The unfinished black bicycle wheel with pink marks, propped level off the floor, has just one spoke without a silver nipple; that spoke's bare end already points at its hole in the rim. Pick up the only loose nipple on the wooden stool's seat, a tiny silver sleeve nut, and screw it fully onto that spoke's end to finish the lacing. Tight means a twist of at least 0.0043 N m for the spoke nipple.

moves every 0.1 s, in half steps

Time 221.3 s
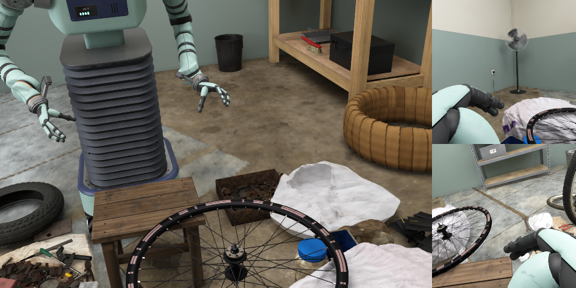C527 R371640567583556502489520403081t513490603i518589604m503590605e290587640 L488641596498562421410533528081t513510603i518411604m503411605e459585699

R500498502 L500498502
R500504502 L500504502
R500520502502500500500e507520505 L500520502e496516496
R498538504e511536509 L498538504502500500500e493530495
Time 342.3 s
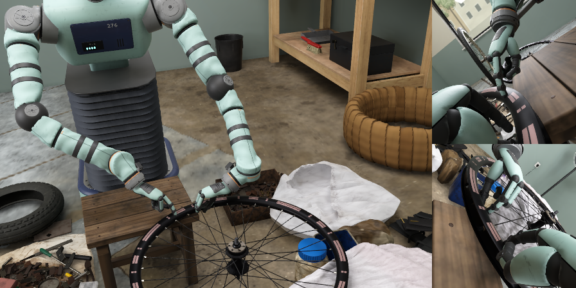C527 R442701528510599495588489453000t528565579i524592602m505534554e356618545 L475702533458591501578535552005t512473604i513448606m505463562e495621591

Lt501495500i501507500
Lt501495500i501507500
Lt501495500i501507499
Lt501495500
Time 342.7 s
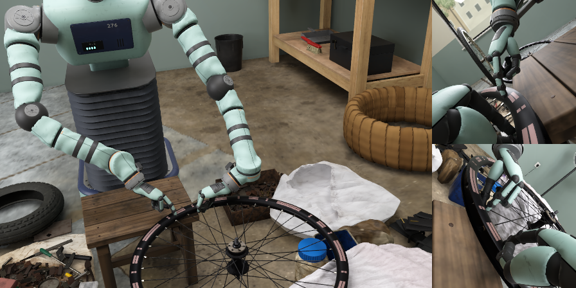C527 R442701528510599495588489453000t528565579i524592602m505534554e356618545 L475703533458591501578535552000t512469605i514454606m505463562e495621591

Ri500498501 Lt501499500
Lt501495498i501508498m500500499
Lt501492496i502511496m500500497
hold
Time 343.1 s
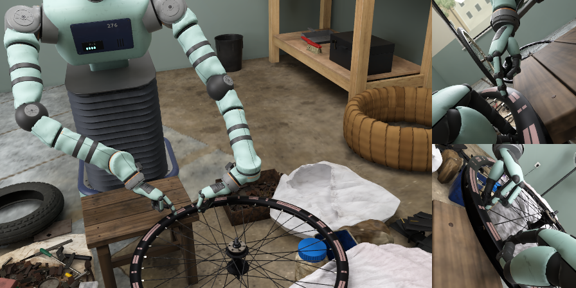C527 R442701528510599495588489453000t528565579i525592602m505534554e356618545 L475702532458591501578535552000t512467604i514458605m506463560e495621591

Ri499498501 L500496502502500498500t502492497i502508497m500500497
L498496502506502485500i501506498m500500497
L496498502509504473500t502494499i500504499
L494500503510504469500m500500497
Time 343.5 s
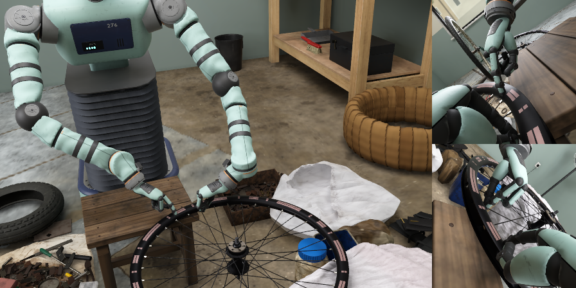C527 R442701528509599495588489453000t528565579i525593602m505534554e357618545 L475702532471595506583522552000t512465603i514459605m506463557e500620594

L494500503510504469500e521488506
R498504500 L494500503506502479500
Lt501497499
Li501505498
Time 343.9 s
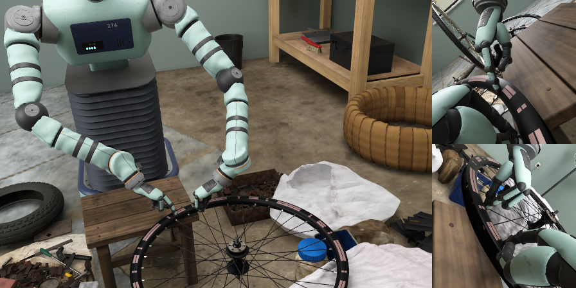C527 R442701528509599495588490453000t528565579i525593602m505534554e357618545 L475702532483598510585510552000t512464604i514459605m506463555e504618596

hold
L500498500
Ri498497501
L498498502
Li501506498
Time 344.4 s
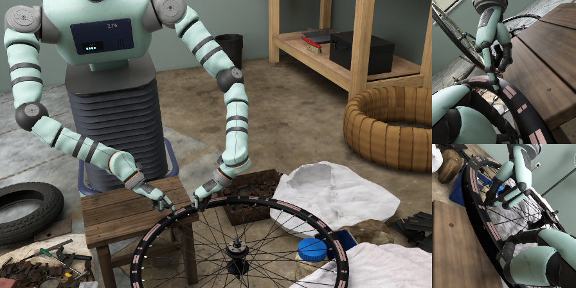C527 R442701528509599495588490453000t528565579i524593602m505534554e357618545 L475702532482598510585510552000t512465604i515459605m506463555e504618595

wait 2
L498496500t501494498
Ri499496501
L500498502t501496498i501501499
hold
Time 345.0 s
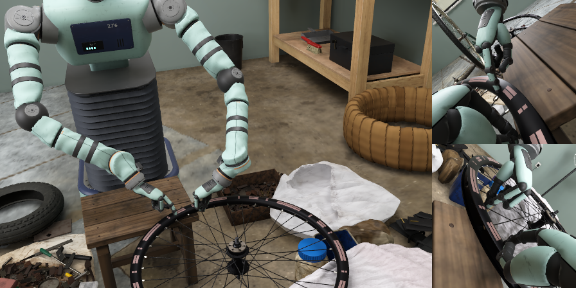C527 R443701528509599495588490453000t528565579i524592601m505534554e357618545 L475701532482598510585510552000t511466604i515460605m506463555e504618596

Li502504498
Ri499496502 Lt502498498i501501499m500500501
Ri499495502 Lt501503499i499493501m500500504
Lt501508500i497485502m500501506
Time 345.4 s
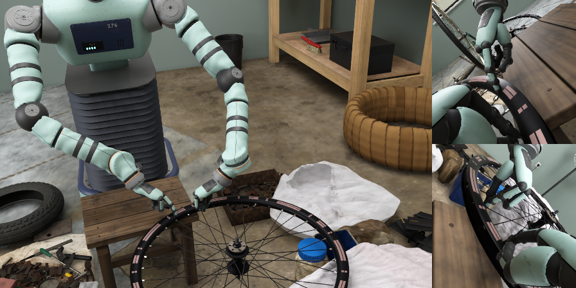C527 R443701528509599495588490453000t528565579i524592602m505534554e357618545 L475701532482598510585510552000t510468603i516461604m506463557e504618596

Ri499496502 Lt501508501i498486502m500500505
Lt501506501i498485500m500500504
Li499492499
Lt501500500i499497498
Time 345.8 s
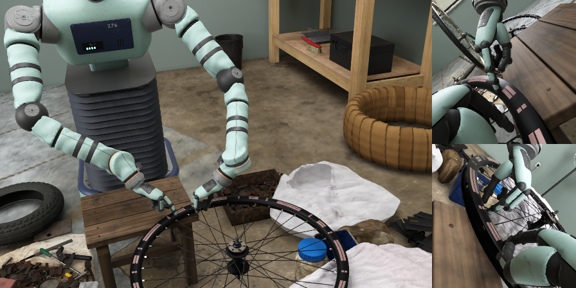C527 R443701528509599495588490453000t528565579i524592602m505534554e357618545 L475702532483598510585510552008t512475604i514447606m506463562e504618596

hold
L498500502i500501500
Ri499496501 L498504504t500499500
Li499501500
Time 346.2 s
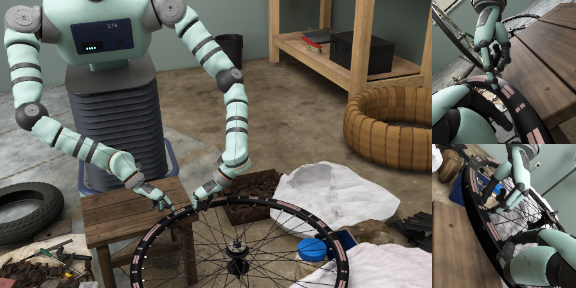C527 R443701528509599495588490453000t528565579i524592602m505534554e357618545 L475702532483598510585510552007t512475604i514447606m506463563e504618596

Lt500499501i499501500
L498498502
hold
Lt501499500
hold
Lt501498500i500502500
Lt501495500i501505500
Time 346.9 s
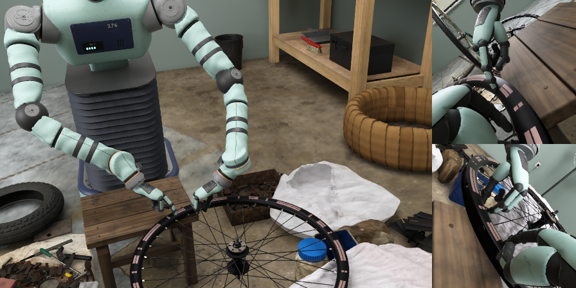C527 R443701528509599495588490453000t528565579i524592602m505534554e357618545 L475703533483598510585510552005t512473605i513448606m506463563e504618596

Li501505500
Lt501495500i501505500
Lt500495500i500505500
Ri499496502 Lt500495500i500505500
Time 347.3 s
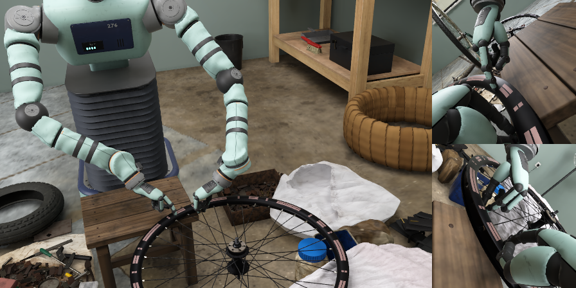C527 R443701528509599495588490453000t528565579i524592602m505534554e357618545 L475703533482598510585510552000t513468605i514453606m506463563e504618596

Lt500497500
Lt501496498i501506498m500500499
Li501505498m500500497
hold
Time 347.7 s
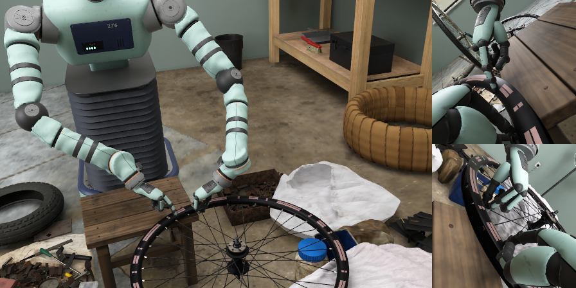C527 R443701528509599495588490453000t528565579i524592602m505534554e356618545 L475703533482598510585510552000t512467604i514456606m506463562e503618596

Lm500500497
Lm500500497
L498496500502500496500
L498496500503502490500
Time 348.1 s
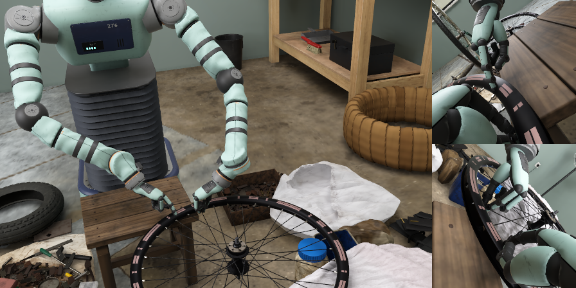C527 R443701528509599495588490453000t528565579i524592602m505534554e356618545 L475703532485598511585508551000t512467604i514456605m506463558e504618595

L498494500505502487500
L498494500505500487500
L498496500505500487500
L498496500505502487500
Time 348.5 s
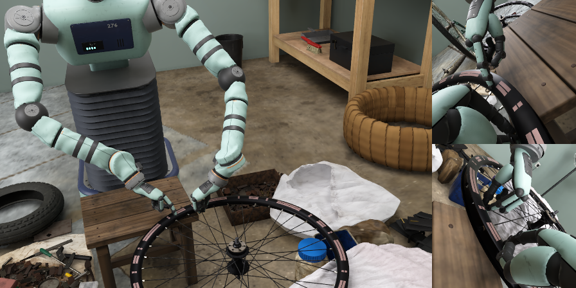C527 R443701528509599495588490453000t528565579i524592602m505534554e356618545 L475703532494599514586497551000t512467604i514456605m506463558e505616594

Ri499496501 L498496500504502485500
L498496500504502485500
L498496500505502487500
Ri500496501 L496496500505502487500
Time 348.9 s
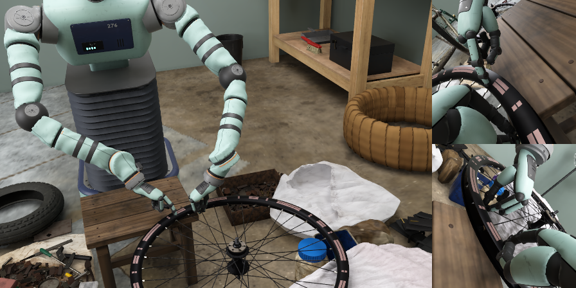C527 R443701528509599495588490453000t528565579i524592602m505534554e357618545 L475703532505598518586487549000t513466604i514455605m506463558e506614591

L498496500503500492500
hold
Ri499495502
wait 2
L496496502501502494500
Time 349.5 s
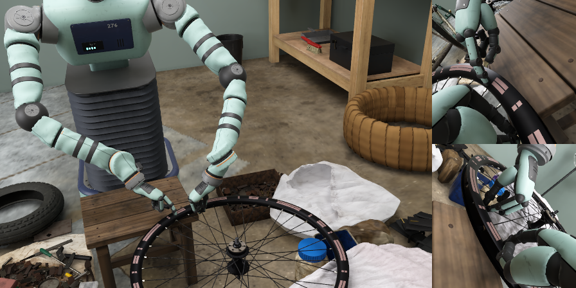C527 R443701528509599495588490453000t528565579i524592602m505534554e357618545 L475703532507598519586484549000t513467604i514455605m506463558e506613590

L496496502505502489500
L496496500505502487500
L496496500505502487500
L496496502505502487500
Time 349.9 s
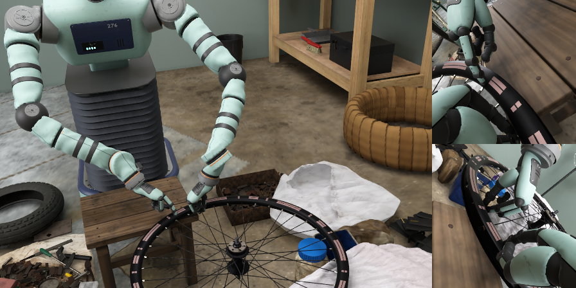C527 R443701528509599495588490453000t528565579i524592602m505534554e357618545 L475703532516596522585475547000t512467604i514455605m506463558e506611588

L496496500505502487500
L496496500504500485500
L496496500504500485500
Ri499495502 L496496500505502487500e487492477
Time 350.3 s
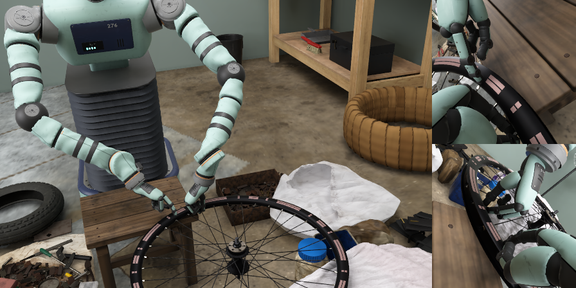C527 R443701528509599495588490453000t528565579i524592602m505534554e357618545 L475703532526593525582465546000t512467604i514456605m506463558e504610585

L496498500505502487500
L498496500
Ri499496502
L500496500500500498500
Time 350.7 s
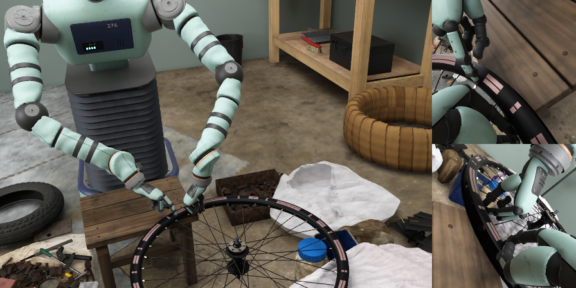C527 R443701528509599495588490453000t528565579i524592602m505534554e357618545 L474703532532591527580459544000t512467604i514456605m506463558e503609582

Lt502496499i500503499
L498496502
hold
hold
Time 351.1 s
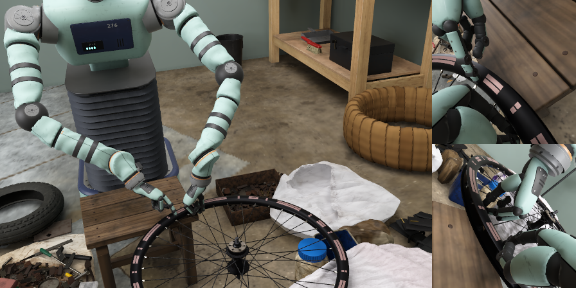C527 R443701528509599495588489453000t528565579i524592602m505534554e356618545 L474703532532591527580459544000t512467604i514455605m506463558e503609582

Ri499497501 L498498500497502494500
R496504502 L496498502497506488500
R496502502 L496498502498506486500
L496498502498504486500
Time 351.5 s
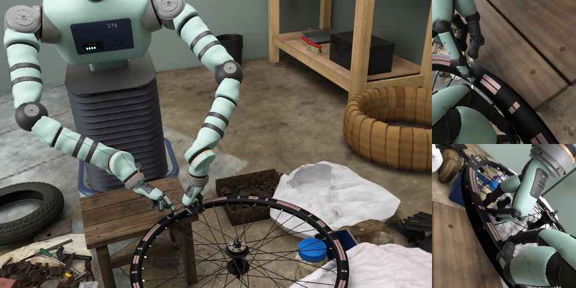C527 R442701528509599495588490453000t528565579i524592602m505534554e356618545 L474703532539589524578454542000t513467604i514455605m506463558e503608581

L498496502499502490500
hold
Ri499496501
hold
Lt502498500
Lt501499500i500501500
Lt500501500i500499500
Ri500496502 Li500499500
Lt500502500i500498500
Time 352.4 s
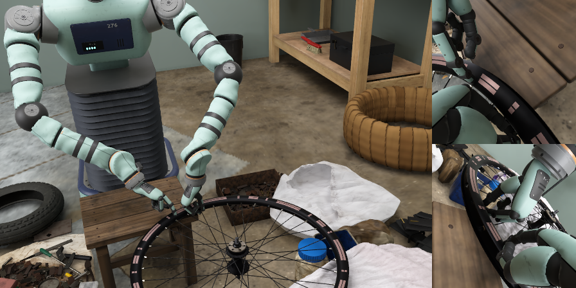C527 R442701528509600496588490453000t528565579i524592602m505534554e356618544 L474703532543587523576451542000t513468604i514454606m506463558e502608580

Lt500503500i500498500
Lt500505500i499495500
L498498500t500504500i499494499m500500502
Ri499497501 Li499494499m500501503
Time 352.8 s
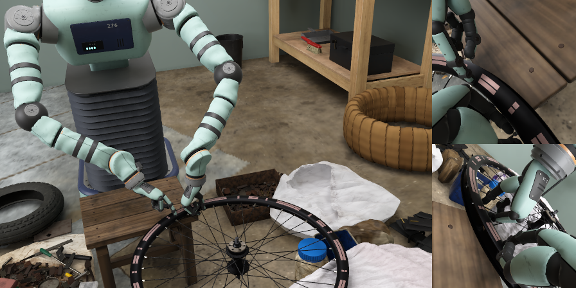C527 R442701528509599496588490453000t528565579i524592602m505534554e356618544 L474703532543587523576451542003t513472604i513450605m506463559e502608580

Li499495499
Lt500501500m500500502
Li499496501m500500502
hold
Lm500500501
hold
Li499496502
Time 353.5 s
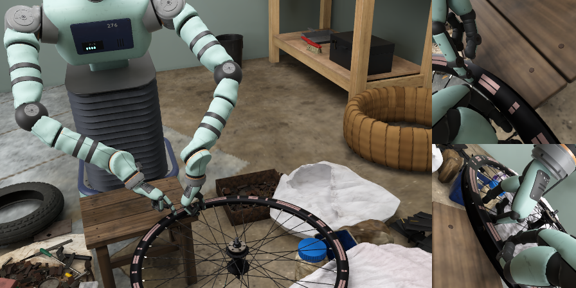C527 R442701528509599496588490453000t528565579i524592602m505534554e356618545 L474703532543587523576451542004t513473604i513448604m506464562e502608580

R498500500 L502496502499496512500
R498498500i500496501 L504494502499492526500
L504494502498492532500
Ri500497501 L504496502496494535500
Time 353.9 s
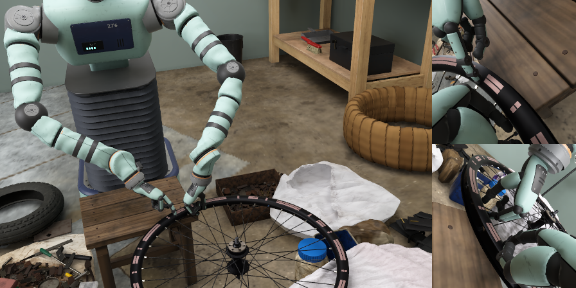C527 R442701528509600496588490453000t528565579i524591602m505534554e356618544 L474702532528593524581464545005t513473604i513447606m506464562e505609584

R498498502 L504496504492494535500
L504496504490496533500i500499500
Ri500498501 L506496503488496532500i500502499
L504498504488496532500i500503499
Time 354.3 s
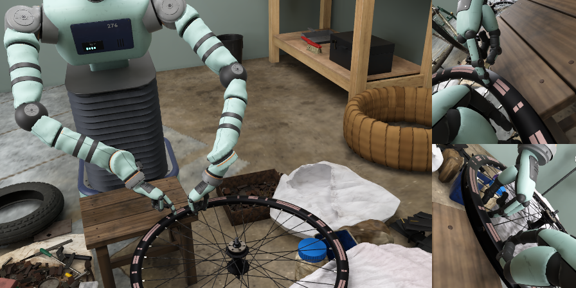C527 R442700528508600496588491453000t528565579i524591602m505534554e357618544 L475702532505598519586486549006t513473604i512445606m506464562e507613591

L504500504490496531500
L504498504490496531500
L504498504488496532500i500501500
L504498504488496532500
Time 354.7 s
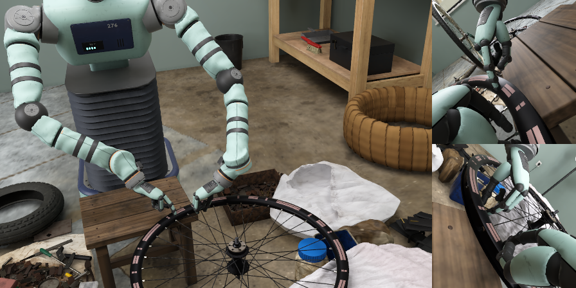C527 R442700528508600496588491453000t528565579i524592602m505534554e357618544 L475702532478597509584515553005t513473604i513448605m506464562e503619596

L504498504490496531500
Ri501499500 L504498504490496531500
L498498504492498521500
L495496507
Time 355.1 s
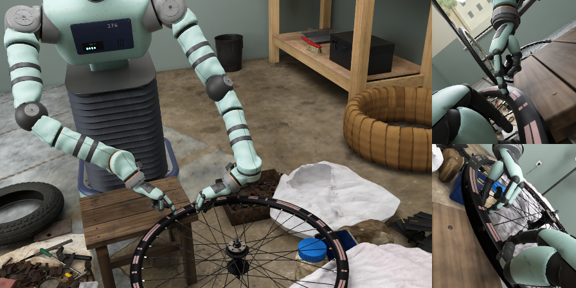C527 R442701528508600496588491453000t528565579i524592602m505534554e357618544 L476703532457590500577536553005t513473604i513448605m506464562e494622590

L496494504500500500500
hold
hold
hold
hold
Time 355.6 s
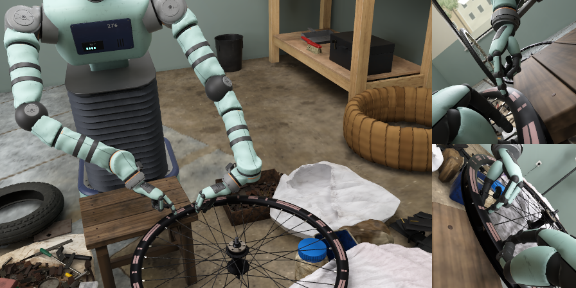C527 R442701528508600496588491453000t528565579i524592602m505534554e357618544 L475703533457590500577537553004t512473604i513448605m506464562e494622591

L496492504
hold
Ri500499500
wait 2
Ri499498501 L498496504
